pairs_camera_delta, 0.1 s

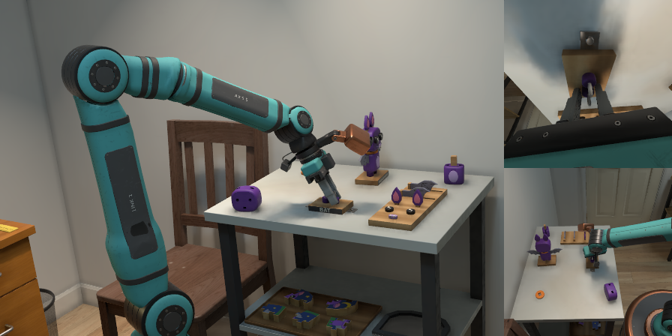R 218 79 1806, 50 86 12, 30 -30 90, 26. Camera 642, -10 -95 -28

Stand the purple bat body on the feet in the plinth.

position x=-4 y=-9 z=-1 rotation rx=+0.0 ry=+0.0 rz=+0.0 grip=+9
